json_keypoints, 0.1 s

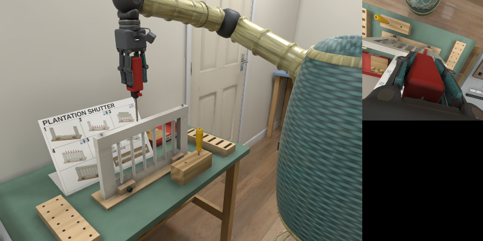R 657 82 441, -1 -1 -100, 18 98 -1, 42. Base. Camera 113 673 623, 48 -78 -39, -85 -53 0
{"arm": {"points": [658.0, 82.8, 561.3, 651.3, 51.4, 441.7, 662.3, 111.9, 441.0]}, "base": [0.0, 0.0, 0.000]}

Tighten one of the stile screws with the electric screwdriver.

{"arm": {"points": [686.7, 127.1, 558.1, 682.0, 101.2, 438.2, 691.3, 152.1, 438.0]}, "base": [0.1, 0.0, 0.001]}
